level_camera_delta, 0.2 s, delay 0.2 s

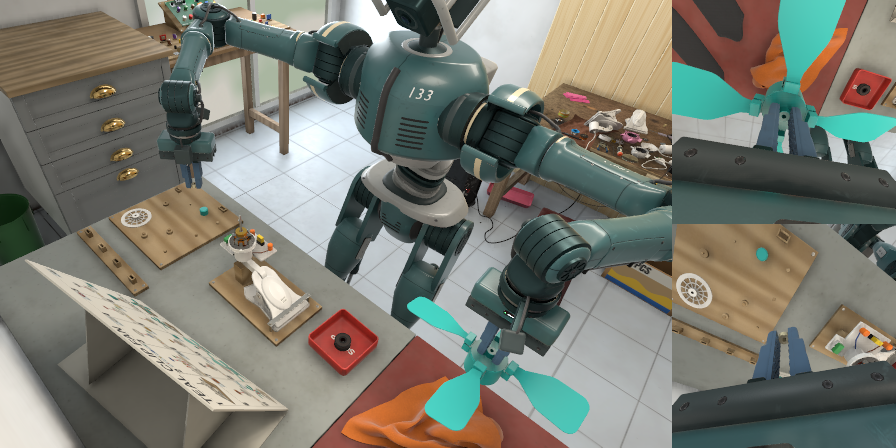R -283 624 815, 0 100 -1, 100 0 1, 12. L 264 538 348, 0 100 1, -74 -1 67, 13. Base. Camera 1615, 5 67 74, 100 -7 0

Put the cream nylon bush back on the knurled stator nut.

R549461450500465500488 L500500500500500500487 B500500500
